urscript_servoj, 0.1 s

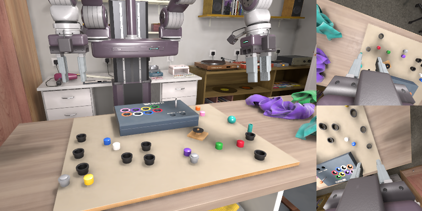R joints 11 29 22 88 0 41 -1, 485 -266 222, -1 1 -100, -17 -98 0, 42. L joints 9 52 8 66 0 41 -1, 635 274 221, 23 3 -97, 14 -99 0, 43. Torso joints 842. Base. Camera 1133 -192 353, -90 26 -34, 28 96 0
servoj([0.1866, 0.5108, 0.3778, 1.5445, 0.0082, 0.7104, -0.0172]) # right
rq_move(141) # right
servoj([0.1495, 0.8992, 0.1354, 1.1504, 0.0031, 0.7117, -0.0107]) # left
rq_move(139) # left
set_torso([0.842])
set_base([0.000, 0.000, 0.0000])

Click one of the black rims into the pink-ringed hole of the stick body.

servoj([0.1910, 0.5275, 0.3765, 1.5286, 0.0064, 0.7033, -0.0144]) # right
servoj([0.1552, 0.9221, 0.1327, 1.1260, 0.0113, 0.6939, -0.0137]) # left
set_base([0.000, 0.000, -0.0001])
